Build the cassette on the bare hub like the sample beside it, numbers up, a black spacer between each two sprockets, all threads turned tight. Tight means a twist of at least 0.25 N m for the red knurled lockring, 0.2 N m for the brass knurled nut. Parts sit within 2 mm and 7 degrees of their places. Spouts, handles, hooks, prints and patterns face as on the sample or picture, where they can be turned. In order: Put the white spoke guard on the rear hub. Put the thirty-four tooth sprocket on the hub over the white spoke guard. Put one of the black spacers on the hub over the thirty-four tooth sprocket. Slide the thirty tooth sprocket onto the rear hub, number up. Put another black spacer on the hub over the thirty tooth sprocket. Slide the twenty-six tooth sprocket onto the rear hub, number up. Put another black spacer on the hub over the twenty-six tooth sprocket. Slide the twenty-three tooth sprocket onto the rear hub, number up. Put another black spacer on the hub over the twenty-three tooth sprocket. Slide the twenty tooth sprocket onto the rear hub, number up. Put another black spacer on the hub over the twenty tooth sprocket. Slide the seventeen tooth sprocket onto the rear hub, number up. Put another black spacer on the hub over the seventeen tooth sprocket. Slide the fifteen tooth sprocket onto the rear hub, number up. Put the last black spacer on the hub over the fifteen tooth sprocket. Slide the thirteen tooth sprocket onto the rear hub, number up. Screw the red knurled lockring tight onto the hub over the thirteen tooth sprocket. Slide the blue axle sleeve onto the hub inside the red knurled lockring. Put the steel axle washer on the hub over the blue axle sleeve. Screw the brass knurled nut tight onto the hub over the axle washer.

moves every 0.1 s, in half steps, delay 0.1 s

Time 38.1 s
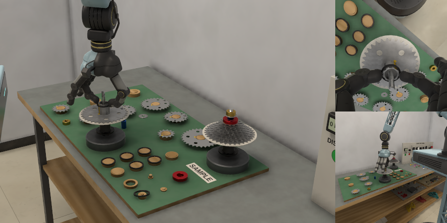C525 R454648580499600506409497541033t500470658i530600673m500527660r470608670e443478522

R500524500
R500528500
R500526498
R500518498
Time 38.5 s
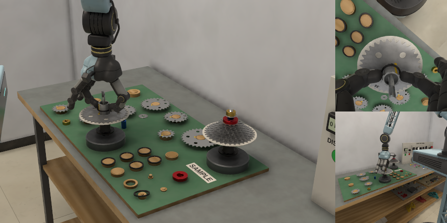C525 R454653580499600506409496541033t500470658i530600673m500527660r470608670e444480526

R500508498
hold
hold
Rt500501499m500497499r500502499
Rt500501500m500499500r500501500
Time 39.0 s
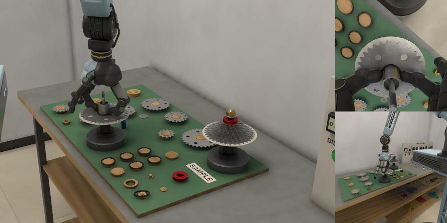C525 R454655580499600506409497541033t500470658i530600673m500527660r470608670e444482527

Rt500499500m500501500
hold
Rt500498500m500502500
Rt500497500m500502500
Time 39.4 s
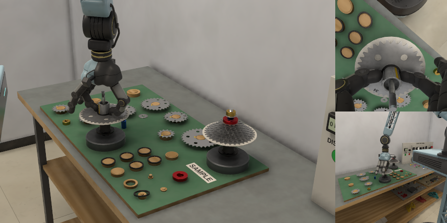C525 R454655580499600506409497541035t500470658i530600673m500528661r470608671e444482527

Rt500493500i500502499m500505500
Rt500493501i500512493r500508494
Rt500494501i500518489r500511492
Rt500496501i500517489r500509494
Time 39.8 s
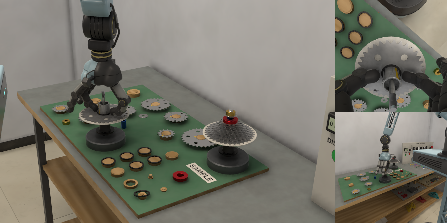C525 R454655580499600506409497541044t500465658i530607669m500532661r470610669e444482527

R500496500i500513491r500505496
R500486500i500508494m500500499r500507494
R500466500t500501500r500508493
R500442500t500502500r500507494
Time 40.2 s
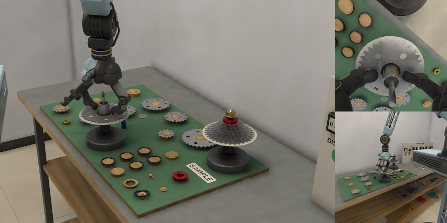C525 R454653580499600506409497541047t500462658i530624658m500533660r470619662e444481526

R504426499500502500500t500503499
R510426500500504500500i500500499
R525442501500514500500
R545464501498528500500i500502498e492488481
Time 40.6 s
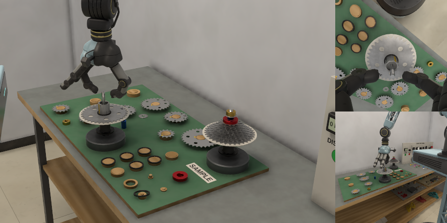C525 R456638580499600506410497544045t500464658i530623659m500533660r470625657e440473517

R572488502498544502500e506504501
R599508505498558502500e524520516
R615524503496568501500e536534527
R623534504496572501500e542544536
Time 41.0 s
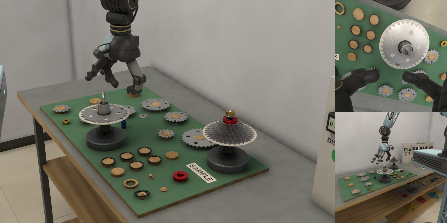C525 R472637580500600505431496572045t500465657i530623659m500533660r470625657e441473515

R625542503498574500500e545550542
R627550505498574498500e550558545
R627556503498574498500e552566547
R625558503498574500500
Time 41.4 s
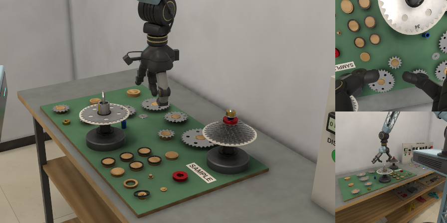C525 R498646581501600502477498597045t500465657i530623658m500533660r470625657e452484523

R619556503500572500500
R609554503500564500500
R586548503500550498500
R562542502500536498500
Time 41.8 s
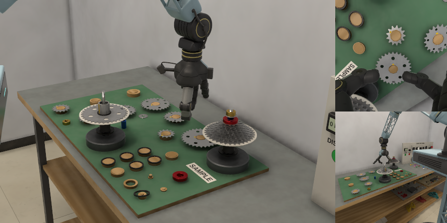C525 R522657582500600501527499596045t500465657i530623658m500533660r470625657e463500531

R535530501502522498500
R516518501502510498500
R504510499
hold
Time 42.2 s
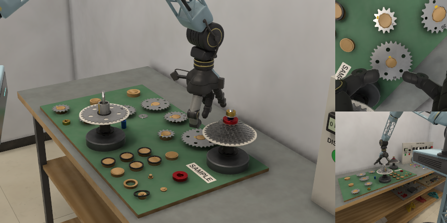C525 R529663582500600501540499592045t500465657i530623658m500533660r470625657e468508535

hold
hold
Rt500500501m500501501
Rt500494508i500498502m500506506r500495504
Rt500476519i500490508m500525517r500485512
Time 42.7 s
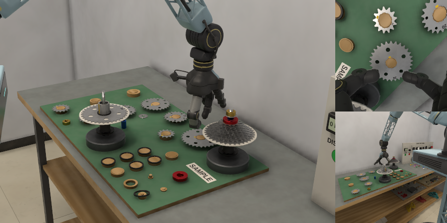C525 R529663582501600501540499592046t500464658i530623659m500533661r470625657e468508535

Rt500459519i500480514m500544518r500476516
Rt500455510i500473516m500547509r500474515
Rt500469502i500477511m500530501r500480510
Rt500484499i500487506m500513499r500489505
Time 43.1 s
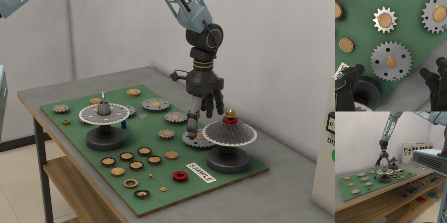C525 R529663582501600501540499592138t500421679i530599674m500582679r470598675e468508535

Rt500491497i500495502m500505499
Rt500495498
R500502500t500498499i500497501m500498500r500497501
R500512500t500503499i500494500m500494500r500494500
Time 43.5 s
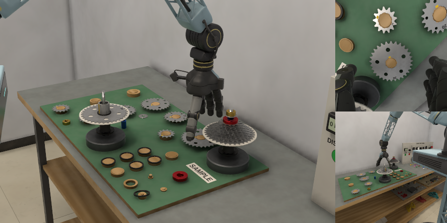C525 R529663582501600501540498592152t500409676i530591678m500590678r470591678e468508535

R500524500t500508500i500491500m500491500r500491500
R500536500t500510500i500490500m500495500r500490500
R500542500t500503500i500496500m500495500r500496500
R500540500t500502500i500497500m500496500r500497500
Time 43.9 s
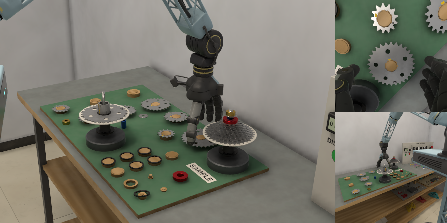C525 R529669582501600501540499592141t500418676i530580678m500582678r470580678e469511536

R500534500
R500522500t500502500
R500512498i500499500m500499500r500499500
Rt500508502i500496501m500495501r500495501
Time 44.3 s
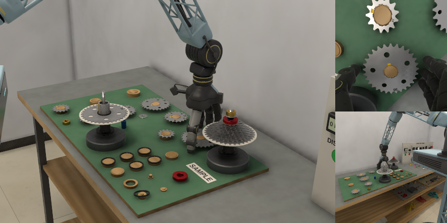C525 R529675582501600501540499592136t500419677i530578678m500578678r470578678e471516537

R498502498500498500500t500501500i500500499m500501500r500500499
Rt500504500i500498500m500499500r500498500
R500500500t500498498i500502499m500502499r500502499
Rt500499499i500499500m500500499r500499500
Rt500502499i500496500m500497500r500495500
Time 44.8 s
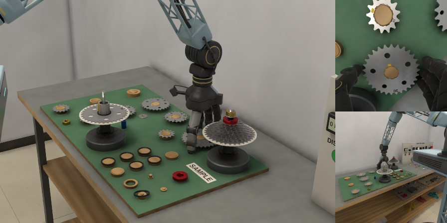C525 R529676582501600501539499592131t500422676i530577678m500576678r470576678e472516537

Rt500505500i500495500m500495500
Ri500495500m500495500r500495500
Rt500503500i500495500m500495500r500495500
Ri500495500m500495500r500495500
Rt500502500i500495500m500495500r500495500
Rt500503500i500495500m500500501r500495500
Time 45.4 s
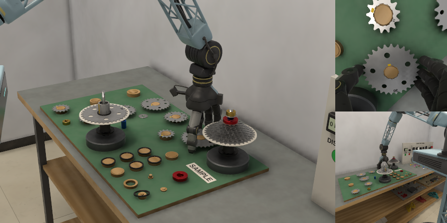C525 R529676582501600501539499592120t500427676i530569678m500570678r470568678e472516537

Rt500499500i500495500m500501500r500495500
Ri500495500r500495500
Ri500495500r500499500
Ri500495500
Rt500503500i500499500m500499500r500499500
Rt500507500i500498500m500497500r500497500
Rt500508500r500496500
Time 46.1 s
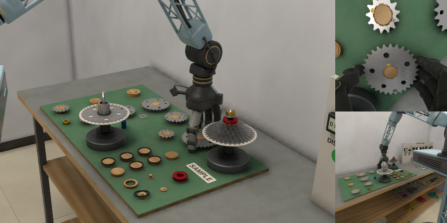C525 R529676582501600501539499592118t500428676i530562678m500569678r470563678e472516537

Rt500508500i500496500m500496500r500495500
Rm500496501
Ri500495501
hold
R500498500
R500494500
R500488500
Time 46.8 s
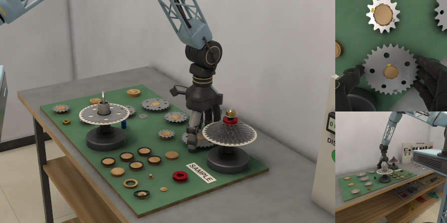C525 R529676582501600501539499592117t500428675i530561678m500569678r470562678e472516537

R500480500
R500472500
R500452500
R500430500
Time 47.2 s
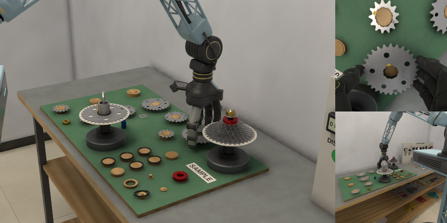C525 R529670582501600501539499592117t500428675i530561678m500569678r470562678e470512536

R500412500
R498404500
R487402498500496500500e457436480
R469402498500492500500e449432478
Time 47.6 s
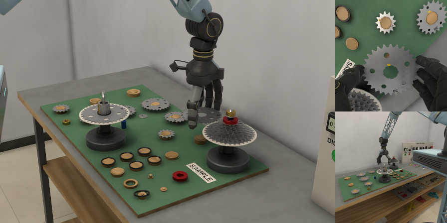C525 R529653582501600502539498592117t500428675i530561678m500569678r470562678e465503532

R441408500498484500500
R414420499498478502500
R389442496498470502500
R374462495498466502500
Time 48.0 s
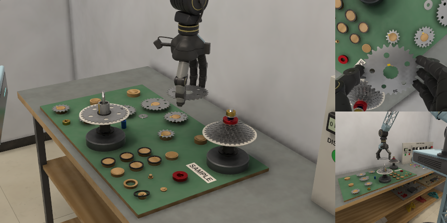C525 R515635582501600502527498596117t500428675i530561678m500569678r470562678e453488527

R367482496498464502500
R367494496500466500500
R368500494500466502500
R369498496498464502500
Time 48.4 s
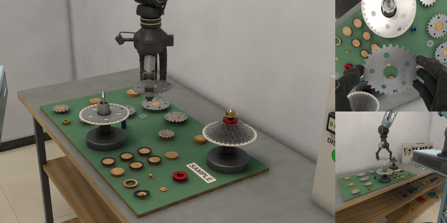C525 R484632581501600502498498600117t500428675i530561678m500569678r470562678e437474521

R374498495498466502500
R381500497498468502500
R405502497498476502500
R432506497498482502500
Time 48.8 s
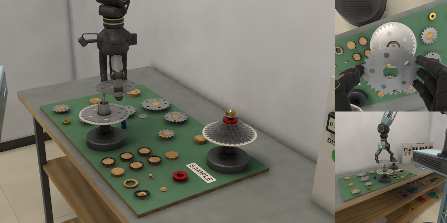C525 R461632580500600501477499597117t500428675i530561678m500569678r470562678e430470520

R461518498500490502500
R484532499
R496544499500498500500
R500546500
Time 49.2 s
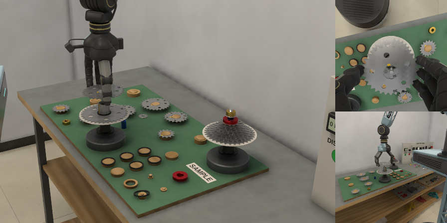C525 R454637580500600501471499596117t500428675i530561678m500569678r470562678e428470522

R498536500
R500522498
hold
hold
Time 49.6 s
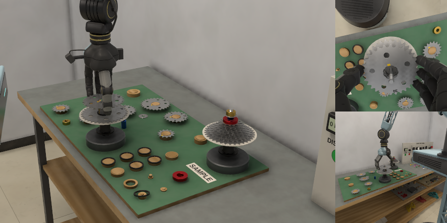C525 R454644580500600501471499596117t500428675i530561678m500569678r470562678e431474527

hold
R500500500
hold
R498504500504500491500
R496506499507500484500
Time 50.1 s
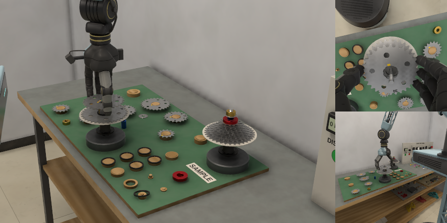C525 R454644580502600502471499596117t500428675i530561678m500569678r470562678e429474528

R492504500505500487500
R498502500
R502502500
R502502500
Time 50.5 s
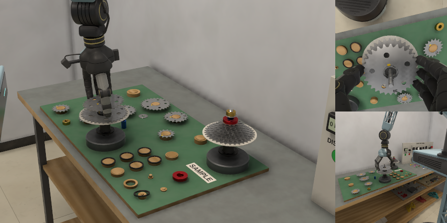C525 R454645580508600504471498596117t500428675i530561678m500569678r470562678e424474530

hold
R502500500500500502500
R504500499497500507500
R504500499496500511500
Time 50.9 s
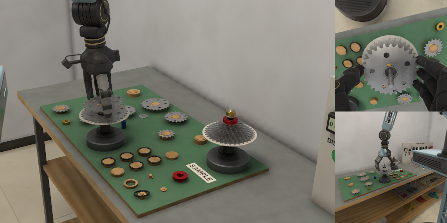C525 R454646580507600504471498596117t500428675i530561678m500569678r470562678e425474530

R502502502496500511500
R502502502498500511500
R502502500500500508500
R502500500499500506500
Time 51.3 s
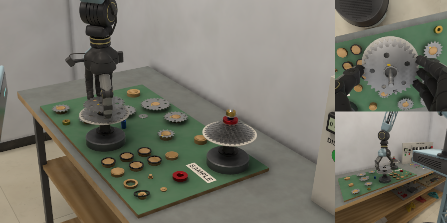C525 R454646580499600502471498596117t500428675i530561679m500569678r470562678e432476528

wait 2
R500500500
hold
R500500500
R500506500
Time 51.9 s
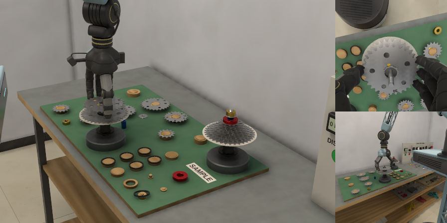C525 R454646580497600501471498596117t500428675i530561679m500569678r470562678e434476528

R500512500
R500516500
R500516500
R500510500i500496500m500498500
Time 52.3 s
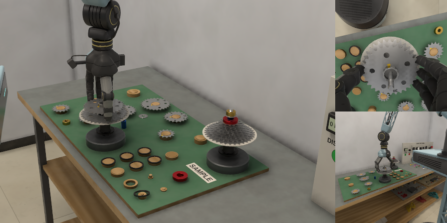C525 R454649580497600501471498596117t500428675i530561679m500569678r470562678e435478529

hold
hold
Rt500507501i500497500r500496501
Rt500503503i500507500m500501501r500506501
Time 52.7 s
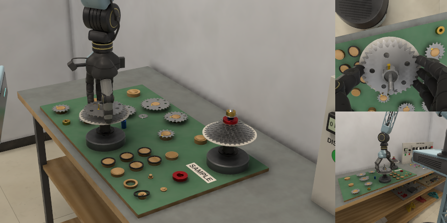C525 R454650580497600501471498596117t500428675i530561678m500569678r470562678e436479530

Rt500493503i500524499m500505501r500525499
Rt500483501i500541493m500517501r500543491
R500500500t500483500i500547484m500519500r500547484
Rt500489499i500534483m500513499r500534483
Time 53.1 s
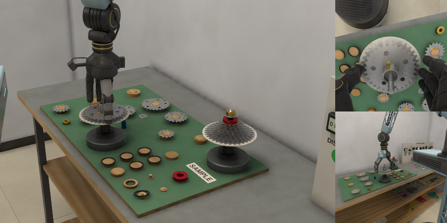C525 R454650580497600501471498596132t500421678i530585678m500577679r470587677e436478530

Ri500519488m500505499
Rt500496499i500510492r500507494
Ri500507495r500508493
R500498498t500500499i500505496m500499500r500507494
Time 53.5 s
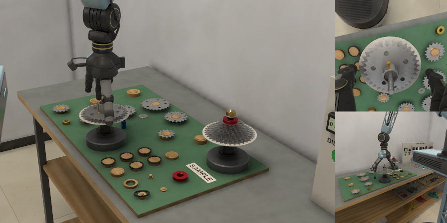C525 R454650580497600501471498596152t500410677i530620661m500590678r470618663e436479530

R500490498t500505500m500495500r500504496
R500478500t500508500m500492500e484486491
R502456498500498500500t500510499m500491499e477474476
R501440496500494500500t500510499m500490499e478464460
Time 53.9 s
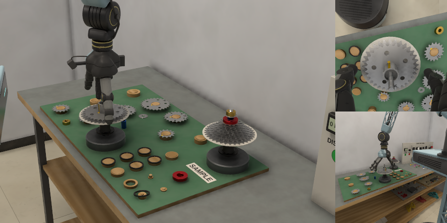C525 R454648580497600501471498596148t500413677i530623659m500584679r470624658e434477529

R503440485500486500500t500508499i500502498m500490499
R505452476500478500500t500507500m500490500
R506470468500466500500t500506500m500490500
R507486462500458500500t500507500m500489500
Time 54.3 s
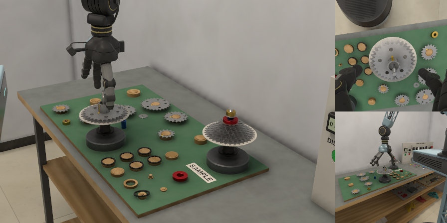C525 R455636577498600501462498592124t500424676i530622659m500571678r470625657e431470520

R509496453500452500500t500507499m500489500
R511500453500450498500t500508499m500489500
R509508451500450498500t500508499m500489500
R507516454500450500500t500508500m500489500
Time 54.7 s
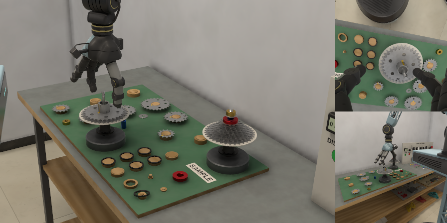C525 R457634568498600501433498574102t500432676i530622660m500558678r470625657e433468512

R509532451500450500500t500509500m500489495
R511546451500450498500t500509500m500488490
R507564452500450498500t500509500m500489486
R507576454500452500500t500509500m500493490
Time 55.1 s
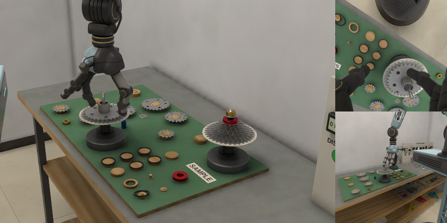C525 R458641558499600500411499545078t500442676i530622660m500543673r470625657e440470508

R507582456500456500500t500510497m500496493
R507580462502462498500t500511491m500497496
R503568473502472498500t500511487
R502554481500482498500t500510485
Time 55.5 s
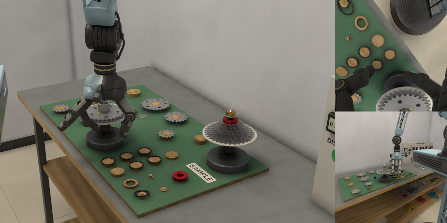C525 R460658549499600500401499513057t500454673i530622660m500534661r470625657e450479515

R504536489500492500500t500507495m500497499r500499501
R501522496500496500500t500505501i500499500m500489496r500495504
R500510498t500497502i500503497m500501500r500501500
Rt500500496m500503501
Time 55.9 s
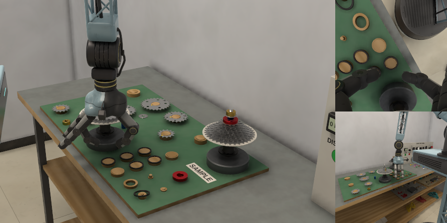C525 R461666547499600500400499504042t500465661i530621660m500530659r470623658e453485522

Rt500500497i500503497
Rt500501498i500503497
R502502500t500500499
R502512500i500506495
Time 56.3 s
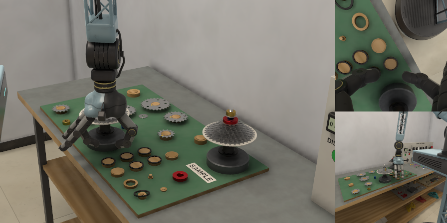C525 R460667547499600500400499504045t500464659i530619662m500532660r470625656e453485523

R502524500
R502534500500502498500
R500542500
R500540500i500501499
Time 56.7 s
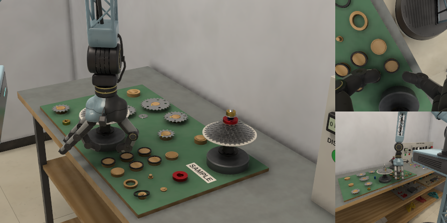C525 R461671547500600500400500505045t500465658i530624658m500532660r470625656e453489528

R500532498
R502520498
R500512500
Ri500502498
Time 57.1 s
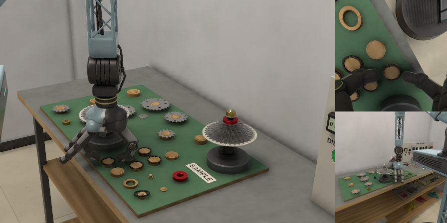C525 R461678547500600500400500505045t500465658i530623658m500532660r470625656e453495536

hold
hold
Rt500502500i500502498m500497500
Rt500505500m500493500
Rt500509500m500495500
